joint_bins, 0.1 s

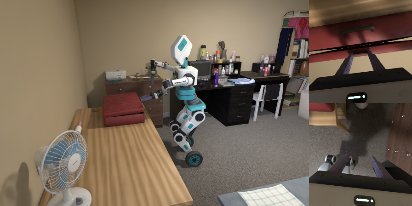R joints 102 61 -82 118 -79 102 -123, 396 -266 192, 7 0 -100, 2 -100 0, 88. L joints 96 39 -127 130 -1 -95 -60, 548 199 141, 96 15 -23, -15 99 0, 60. Torso joints 260. Base. Camera 551 2125 783, -7 -94 -34, -100 8 -2

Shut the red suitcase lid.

128 128 128 128 128 128 128 175 127 128 128 128 127 128 128 107 128 128 128 128
